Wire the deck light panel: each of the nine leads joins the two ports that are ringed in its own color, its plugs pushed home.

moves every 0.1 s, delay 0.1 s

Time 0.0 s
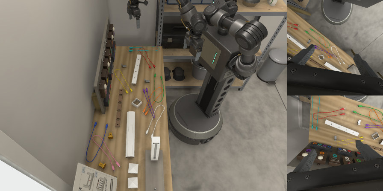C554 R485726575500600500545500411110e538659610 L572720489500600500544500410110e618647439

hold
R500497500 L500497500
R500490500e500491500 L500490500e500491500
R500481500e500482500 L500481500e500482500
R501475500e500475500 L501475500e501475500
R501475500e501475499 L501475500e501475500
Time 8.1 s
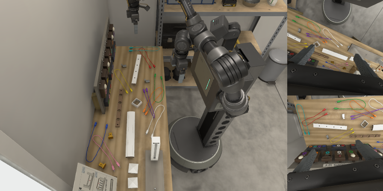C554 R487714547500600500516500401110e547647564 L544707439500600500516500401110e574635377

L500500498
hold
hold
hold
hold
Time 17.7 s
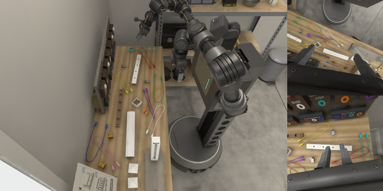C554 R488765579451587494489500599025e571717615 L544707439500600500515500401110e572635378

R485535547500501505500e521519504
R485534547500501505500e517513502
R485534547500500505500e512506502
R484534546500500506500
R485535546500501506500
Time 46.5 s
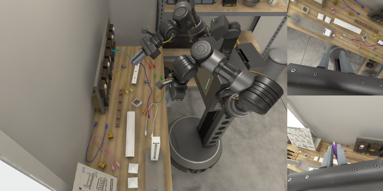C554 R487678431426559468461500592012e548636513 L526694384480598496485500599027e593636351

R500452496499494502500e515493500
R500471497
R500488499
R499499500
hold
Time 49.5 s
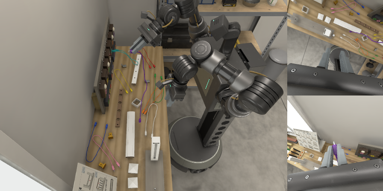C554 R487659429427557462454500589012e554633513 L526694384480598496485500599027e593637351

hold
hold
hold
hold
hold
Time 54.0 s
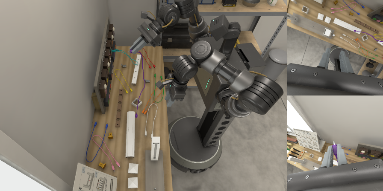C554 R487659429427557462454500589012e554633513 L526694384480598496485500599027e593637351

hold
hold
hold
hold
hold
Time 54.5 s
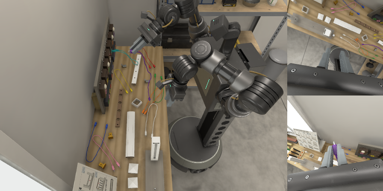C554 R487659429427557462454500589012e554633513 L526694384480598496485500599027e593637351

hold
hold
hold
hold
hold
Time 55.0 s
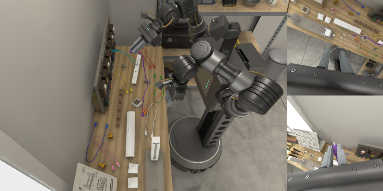C554 R487659429427557462454500589012e554633513 L526694384480598496485500599027e593637351

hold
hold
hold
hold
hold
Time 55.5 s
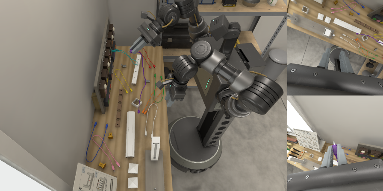C554 R487659429427557462454500589012e554633513 L526694384480598496485500599027e593637351

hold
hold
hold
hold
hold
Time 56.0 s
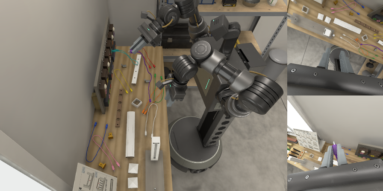C554 R487659429427557462454500589012e554633513 L526694384480598496485500599027e593637351

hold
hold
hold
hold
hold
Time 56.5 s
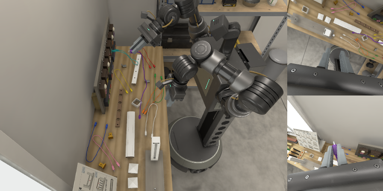C554 R487659429427557462454500589012e554633513 L526694384480598496485500599027e593637351

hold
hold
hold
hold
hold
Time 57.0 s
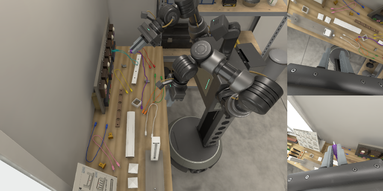C554 R487659429427557462454500589012e554633513 L526694384480598496485500599027e593637351

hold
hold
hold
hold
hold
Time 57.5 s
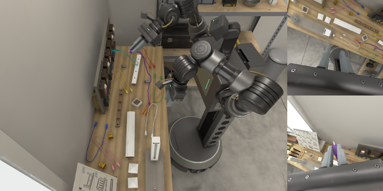C554 R487659429427557462454500589012e554633513 L526694384480598496485500599027e593637351

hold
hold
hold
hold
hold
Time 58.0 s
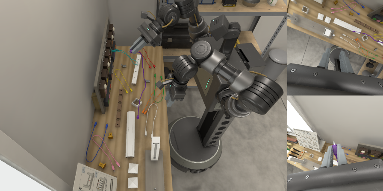C554 R487659429427557462454500589012e554633513 L526694384480598496485500599027e593637351

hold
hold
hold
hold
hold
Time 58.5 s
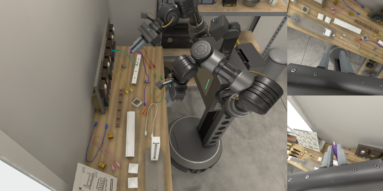C554 R487659429427557462454500589012e554633513 L526694384480598496485500599027e593637351

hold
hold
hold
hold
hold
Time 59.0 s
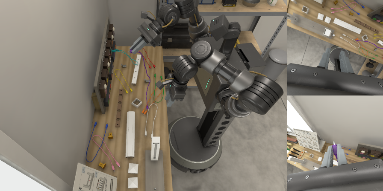C554 R487659429427557462454500589012e554633513 L526694384480598496485500599027e593637351

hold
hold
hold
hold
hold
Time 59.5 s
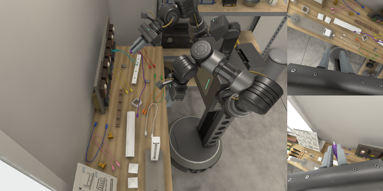C554 R487659429427557462454500589012e554633513 L526694384480598496485500599027e593637351

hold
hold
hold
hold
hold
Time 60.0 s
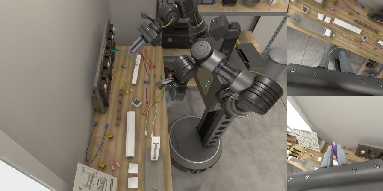C554 R487659429427557462454500589012e554633513 L526694384480598496485500599027e593637351

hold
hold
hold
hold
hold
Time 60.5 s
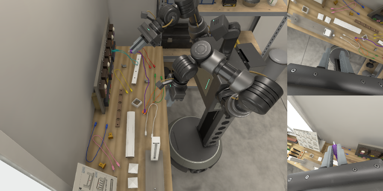C554 R487659429427557462454500589012e554633513 L526694384480598496485500599027e593637351

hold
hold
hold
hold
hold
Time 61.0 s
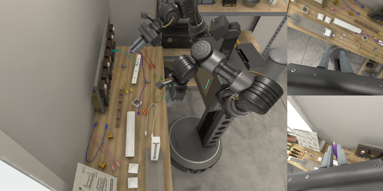C554 R487659429427557462454500589012e554633513 L526694384480598496485500599027e593637351

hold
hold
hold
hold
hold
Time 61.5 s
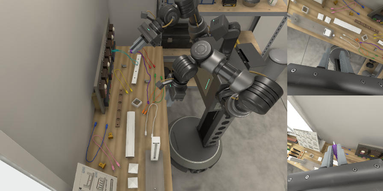C554 R487659429427557462454500589012e554633513 L526694384480598496485500599027e593637351

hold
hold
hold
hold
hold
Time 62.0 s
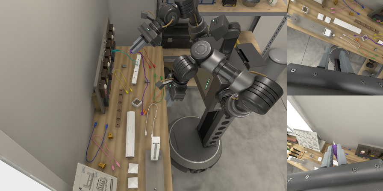C554 R487659429427557462454500589012e554633513 L526694384480598496485500599027e593637351

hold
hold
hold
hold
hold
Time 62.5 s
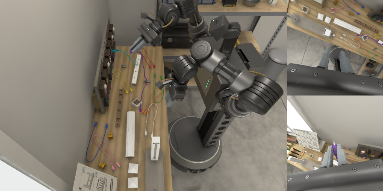C554 R487659429427557462454500589012e554633513 L526694384480598496485500599027e593637351

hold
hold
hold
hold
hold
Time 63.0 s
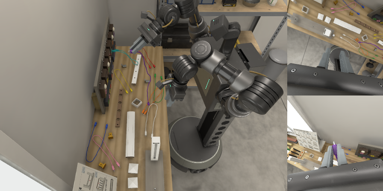C554 R487659429427557462454500589012e554633513 L526694384480598496485500599027e593637351

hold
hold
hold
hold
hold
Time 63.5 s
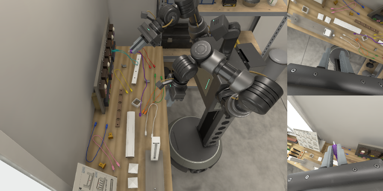C554 R487659429427557462454500589012e554633513 L526694384480598496485500599027e593637351

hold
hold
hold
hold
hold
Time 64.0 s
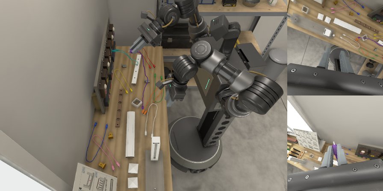C554 R487659429427557462454500589012e554633513 L526694384480598496485500599027e593637351

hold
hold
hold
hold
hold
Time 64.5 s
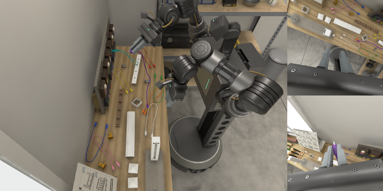C554 R487659429427557462454500589012e554633513 L526694384480598496485500599027e593637351

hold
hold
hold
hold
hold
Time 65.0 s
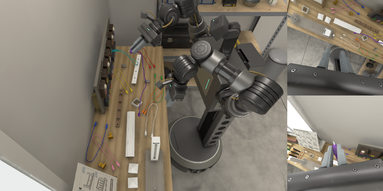C554 R487659429427557462454500589012e554633513 L526694384480598496485500599027e593637351

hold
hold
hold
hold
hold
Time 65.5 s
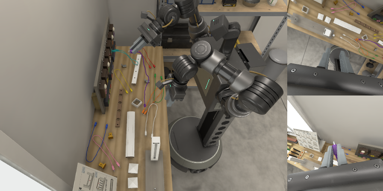C554 R487659429427557462454500589012e554633513 L526694384480598496485500599027e593637351

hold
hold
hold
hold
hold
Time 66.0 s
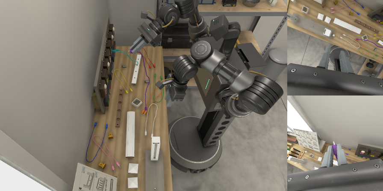C554 R487659429427557462454500589012e554633513 L526694384480598496485500599027e593637351

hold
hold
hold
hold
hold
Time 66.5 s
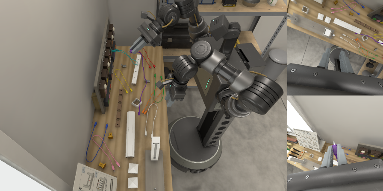C554 R487659429427557462454500589012e554633513 L526694384480598496485500599027e593637351

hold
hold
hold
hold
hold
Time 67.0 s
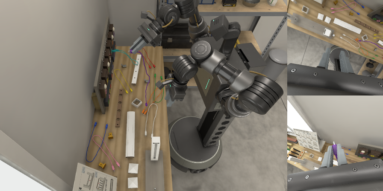C554 R487659429427557462454500589012e554633513 L526694384480598496485500599027e593637351

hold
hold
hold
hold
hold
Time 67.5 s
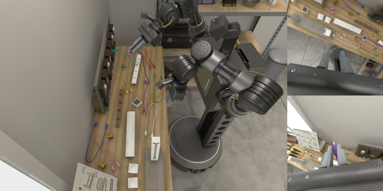C554 R487659429427557462454500589012e554633513 L526694384480598496485500599027e593637351

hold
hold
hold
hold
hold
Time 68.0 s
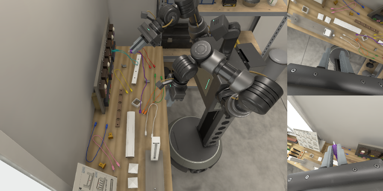C554 R487659429427557462454500589012e554633513 L526694384480598496485500599027e593637351

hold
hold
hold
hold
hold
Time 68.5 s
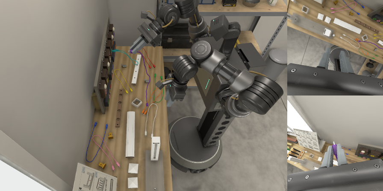C554 R487659429427557462454500589012e554633513 L526694384480598496485500599027e593637351

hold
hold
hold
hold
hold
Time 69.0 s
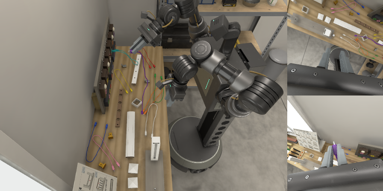C554 R487659429427557462454500589012e554633513 L526694384480598496485500599027e593637351

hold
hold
R495503519501502499500
R489507538501504499500
R484510553501506498500
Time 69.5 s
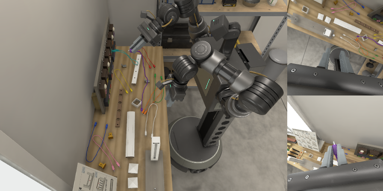C554 R486660432427558464456500590012e554633514 L526694383480598497485500599027e593637351

R483511557501506498500
R483511558501507497500
R484511557501506497500e498505539
R485511555502507497500
R485510556502506498500
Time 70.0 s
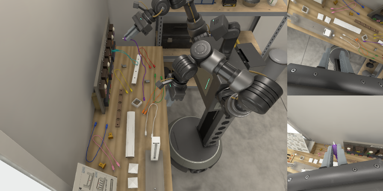C554 R478665460426561472465500594012e550635534 L526694384480598497485500599027e593637351

R484510556501507498500
R483511557500507498500
R483512557501507497500
R484511556501506497500e501511533
R484510556501506498500e502511531
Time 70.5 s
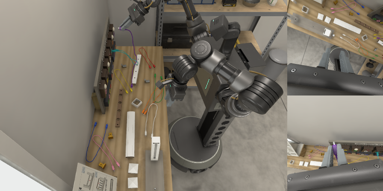C554 R470671487426564481475500597012e549640551 L526694384480598496485500599027e593637351

R484510556501507498500e502512531
R484510556501507498500e501514528
R484511557500507498500e501514526
R483511557500506498500e502515526
R484510556500506497500
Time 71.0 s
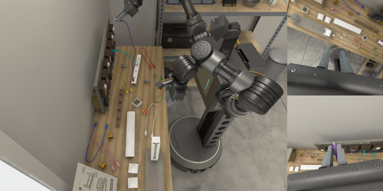C554 R464675512427567489485500599012e550646566 L526694384480598497485500599027e593637351

R484510556501507497500
R485513555501507498500
R486521549501506498500
R488530541500505498500
R493540526
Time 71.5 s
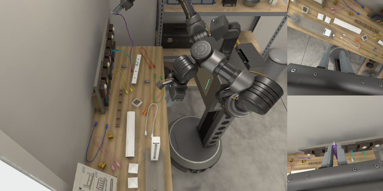C554 R456684541429570497496500600012e550654577 L526694384480598497485500599027e593637351

R499547513e498523522
R509549505e501522522
R519549504500501498500
R530548506500501497500
R537546509500500496500
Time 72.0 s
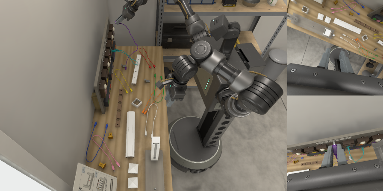C554 R459706547430572499499500600012e550665588 L526694384480598497485500599027e593636351

R541546510500500496500
R540546512500500495500e515526524
R532547517500501495500e514529523
R522547525500501495500e511539524
R507546534500501495500e508547524
